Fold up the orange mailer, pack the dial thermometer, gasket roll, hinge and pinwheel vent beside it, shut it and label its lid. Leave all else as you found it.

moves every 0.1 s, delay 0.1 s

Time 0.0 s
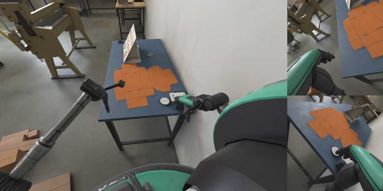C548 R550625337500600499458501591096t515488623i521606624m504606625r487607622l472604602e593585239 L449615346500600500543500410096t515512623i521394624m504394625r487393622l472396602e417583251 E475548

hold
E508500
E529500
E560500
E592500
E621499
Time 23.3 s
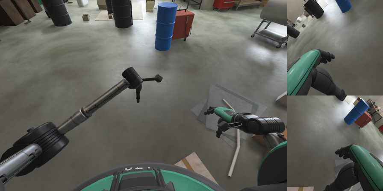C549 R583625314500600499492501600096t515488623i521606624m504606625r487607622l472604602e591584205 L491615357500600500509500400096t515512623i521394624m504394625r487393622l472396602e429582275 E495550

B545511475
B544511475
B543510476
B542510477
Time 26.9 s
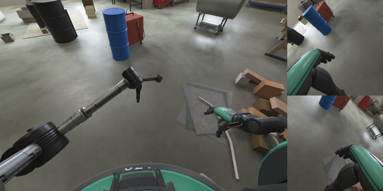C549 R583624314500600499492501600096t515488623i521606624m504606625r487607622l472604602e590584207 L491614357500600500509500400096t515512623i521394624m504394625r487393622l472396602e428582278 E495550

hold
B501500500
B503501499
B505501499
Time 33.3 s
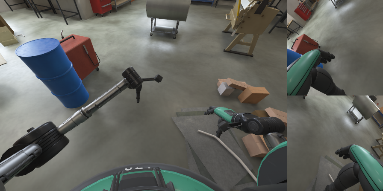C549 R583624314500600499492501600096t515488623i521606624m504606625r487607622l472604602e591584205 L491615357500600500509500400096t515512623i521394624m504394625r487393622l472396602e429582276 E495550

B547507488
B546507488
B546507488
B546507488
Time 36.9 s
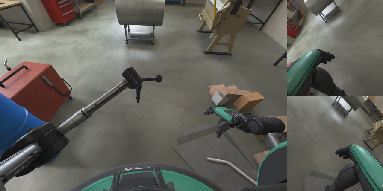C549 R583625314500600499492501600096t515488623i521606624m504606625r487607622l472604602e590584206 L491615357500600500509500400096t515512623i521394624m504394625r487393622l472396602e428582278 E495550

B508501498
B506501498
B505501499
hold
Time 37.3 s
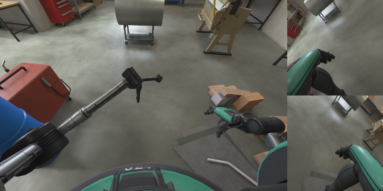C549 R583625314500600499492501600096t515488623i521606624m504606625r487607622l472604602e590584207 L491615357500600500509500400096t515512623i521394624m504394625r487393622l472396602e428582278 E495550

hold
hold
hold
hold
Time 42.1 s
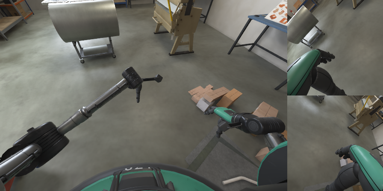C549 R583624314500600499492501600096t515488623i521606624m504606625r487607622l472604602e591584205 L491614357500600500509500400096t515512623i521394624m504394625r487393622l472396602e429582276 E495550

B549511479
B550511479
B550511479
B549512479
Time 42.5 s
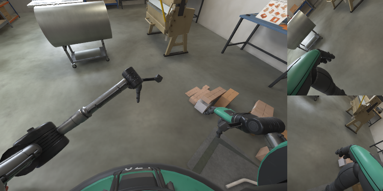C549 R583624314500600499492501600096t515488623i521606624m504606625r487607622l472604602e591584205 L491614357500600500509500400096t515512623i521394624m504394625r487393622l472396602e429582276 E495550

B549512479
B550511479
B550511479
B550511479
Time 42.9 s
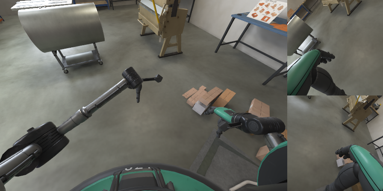C549 R583624314500600499492501600096t515488623i521606624m504606625r487607622l472604602e591584205 L491614357500600500509500400096t515512623i521394624m504394625r487393622l472396602e429582276 E495550

B550512479
B550512479
B550511479
B550511479
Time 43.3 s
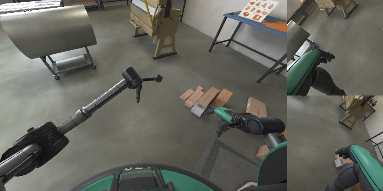C549 R583625314500600499492501600096t515488623i521606624m504606625r487607622l472604602e591584205 L491615357500600500509500400096t515512623i521394624m504394625r487393622l472396602e429582275 E495550

B549511479
B549511479
B549511480
B548511480
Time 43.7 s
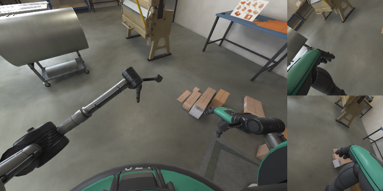C549 R583624314500600499492501600096t515488623i521606624m504606625r487607622l472604602e591584205 L491614357500600500509500400096t515512623i521394624m504394625r487393622l472396602e429582275 E495550

B548511480
B548511480
B547511480
B546511480
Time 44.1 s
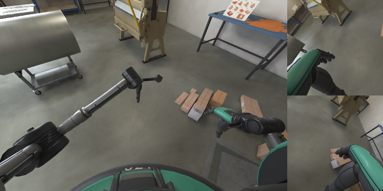C549 R583624314500600499492501600096t515488623i521606624m504606625r487607622l472604602e591584205 L491614357500600500509500400096t515512623i521394624m504394625r487393622l472396602e429582276 E495550

B546511481
B545510481
B545510481
B544510481
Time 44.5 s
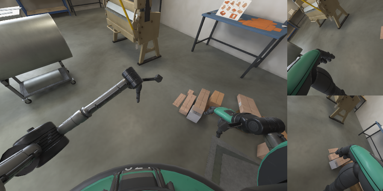C549 R583624314500600499492501600096t515488623i521606624m504606625r487607622l472604602e591584205 L491615357500600500509500400096t515512623i521394624m504394625r487393622l472396602e429582276 E495550

B543510482
B542510482
B542510483
B541509483
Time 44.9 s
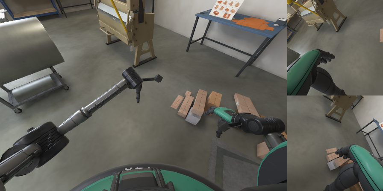C549 R583625314500600499492501600096t515488623i521606624m504606625r487607622l472604602e591584205 L491615357500600500509500400096t515512623i521394624m504394625r487393622l472396602e429582276 E495550

B540509483
B539509483
B538509484
B537508485
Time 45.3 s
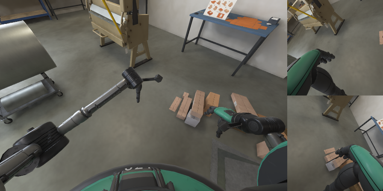C549 R583625314500600499492501600096t515488623i521606624m504606625r487607622l472604602e591584205 L491615357500600500509500400096t515512623i521394624m504394625r487393622l472396602e429582276 E495550

B535508485
B534508485
B534508486
B533508486
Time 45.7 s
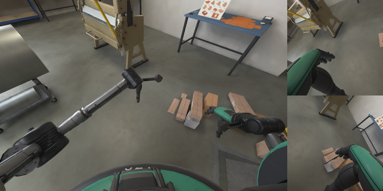C549 R583625314500600499492501600096t515488623i521606624m504606625r487607622l472604602e591584206 L491615357500600500509500400096t515512623i521394624m504394625r487393622l472396602e429582276 E495550

B531508487
B530507487
B529507488
B528506488
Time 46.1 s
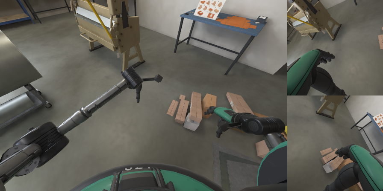C549 R583624314500600499492501600096t515488623i521606624m504606625r487607622l472604602e591584206 L491615357500600500509500400096t515512623i521394624m504394625r487393622l472396602e429582277 E495550

B526506489
B525506490
B524506490
B523505490
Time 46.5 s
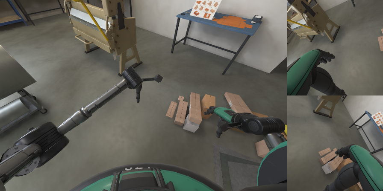C549 R583625314500600499492501600096t515488623i521606624m504606625r487607622l472604602e590584206 L491615357500600500509500400096t515512623i521394624m504394625r487393622l472396602e428582277 E495550

B521505491
B519505492
B518505492
B517504493
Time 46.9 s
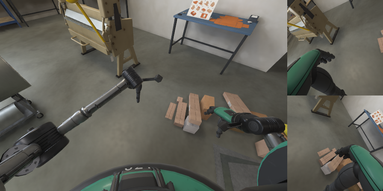C549 R583625314500600499492501600096t515488623i521606624m504606625r487607622l472604602e590584206 L491615357500600500509500400096t515512623i521394624m504394625r487393622l472396602e428582277 E495550

B515504494
B514503494
B513503494
B511502495
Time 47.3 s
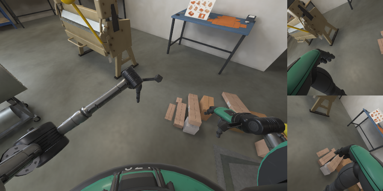C549 R583624314500600499492501600096t515488623i521606624m504606625r487607622l472604602e590584206 L491615357500600500509500400096t515512623i521394624m504394625r487393622l472396602e429582278 E495550

B509502496
B508502497
B507502498
B505501498
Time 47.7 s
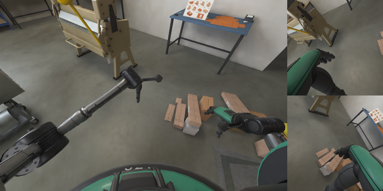C549 R583625314500600499492501600096t515488623i521606624m504606625r487607622l472604602e590584207 L491615357500600500509500400096t515512623i521394624m504394625r487393622l472396602e428582278 E495550

B503501498
hold
hold
B502500500
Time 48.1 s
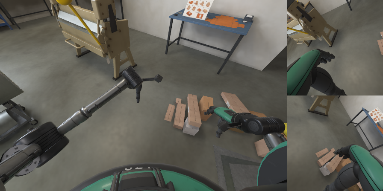C549 R583625314500600499492501600096t515488623i521606624m504606625r487607622l472604602e590584207 L491615357500600500509500400096t515512623i521394624m504394625r487393622l472396602e428582278 E495550

B503501499
B504501498
B506502498
B508502497
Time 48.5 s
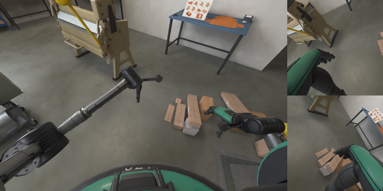C549 R583624314500600499492501600096t515488623i521606624m504606625r487607622l472604602e590584207 L491614357500600500509500400096t515512623i521394624m504394625r487393622l472396602e428582278 E495550

B509503497
B510503496
B512504496
B514504495
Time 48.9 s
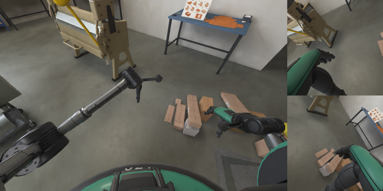C549 R583624314500600499492501600096t515488623i521606624m504606625r487607622l472604602e590584207 L491614357500600500509500400096t515512623i521394624m504394625r487393622l472396602e428582278 E495550

B515504494
B516505493
B518505493
B519506493
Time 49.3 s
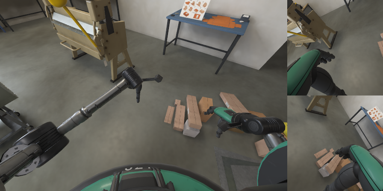C549 R583625314500600499492501600096t515488623i521606624m504606625r487607622l472604602e590584206 L491614357500600500509500400096t515512623i521394624m504394625r487393622l472396602e428582277 E495550

B521506493
B522507492
B524507491
B525507490
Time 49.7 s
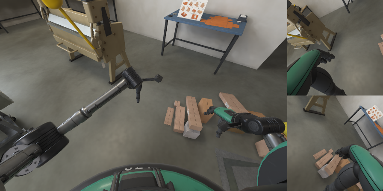C549 R583624314500600499492501600096t515488623i521606624m504606625r487607622l472604602e590584206 L491614357500600500509500400096t515512623i521394624m504394625r487393622l472396602e429582277 E495550

B526507490
B527508490
B529509489
B531509488
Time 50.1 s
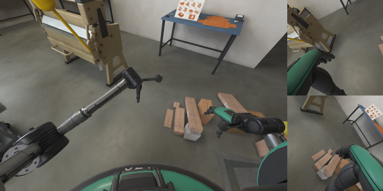C549 R583625314500600499492501600096t515488623i521606624m504606625r487607622l472604602e590584206 L491614357500600500509500400096t515512623i521394624m504394625r487393622l472396602e428582277 E495550

B532509488
B533509488
B534510488
B535510487
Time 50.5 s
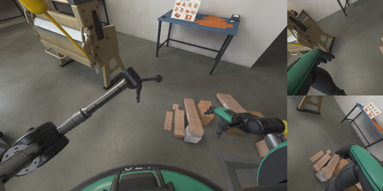C549 R583624314500600499492501600096t515488623i521606624m504606625r487607622l472604602e591584206 L491614357500600500509500400096t515512623i521394624m504394625r487393622l472396602e429582276 E495550

B536510486
B537510486
B538511486
B539512485
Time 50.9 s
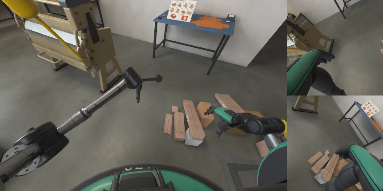C549 R583624314500600499492501600096t515488623i521606624m504606625r487607622l472604602e591584206 L491614357500600500509500400096t515512623i521394624m504394625r487393622l472396602e429582276 E495550

B540512485
B541512485
B542512484
B543512484
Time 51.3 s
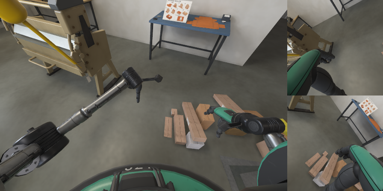C549 R583624314500600499492501600096t515488623i521606624m504606625r487607622l472604602e591584206 L491614357500600500509500400096t515512623i521394624m504394625r487393622l472396602e429582276 E495550

B543512484
B544512483
B545513483
B546513483
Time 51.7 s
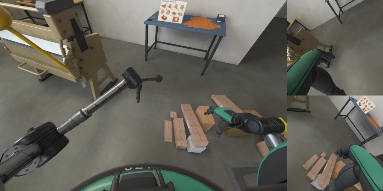C549 R583624314500600499492501600096t515488623i521606624m504606625r487607622l472604602e591584205 L491614357500600500509500400096t515512623i521394624m504394625r487393622l472396602e429582276 E495550

B546513483
B547513482
B548514482
B548514482
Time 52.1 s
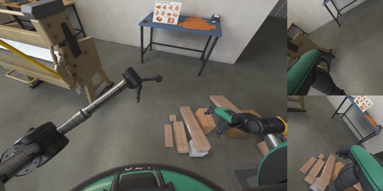C549 R583624314500600499492501600096t515488623i521606624m504606625r487607622l472604602e591584205 L491614357500600500509500400096t515512623i521394624m504394625r487393622l472396602e429582276 E495550

B548514482
B548513482
B549514482
B550514481
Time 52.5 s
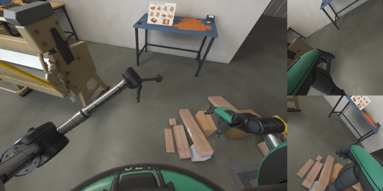C549 R583624314500600499492501600096t515488623i521606624m504606625r487607622l472604602e591584205 L491614357500600500509500400096t515512623i521394624m504394625r487393622l472396602e429582276 E495550

B550514481
B550514481
B550514481
B550514481
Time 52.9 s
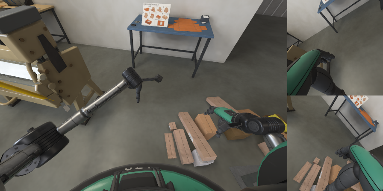C549 R583625314500600499492501600096t515488623i521606624m504606625r487607622l472604602e591584205 L491615357500600500509500400096t515512623i521394624m504394625r487393622l472396602e429582275 E495550

B549514482
B550514482
B550514481
B550514481
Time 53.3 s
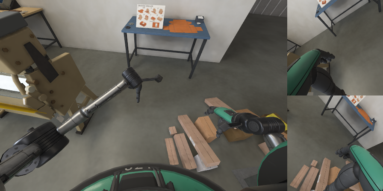C549 R583624314500600499492501600096t515488623i521606624m504606625r487607622l472604602e591584205 L491614357500600500509500400096t515512623i521394624m504394625r487393622l472396602e429582276 E495550

B549514481
B550514481
B549514482
B549514482
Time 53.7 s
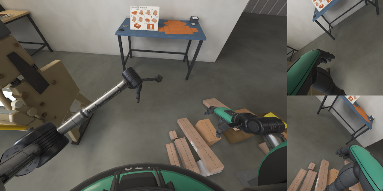C549 R583624314500600499492501600096t515488623i521606624m504606625r487607622l472604602e591584205 L491614357500600500509500400096t515512623i521394624m504394625r487393622l472396602e429582276 E495550

B548514482
B548514482
B548513482
B548513482
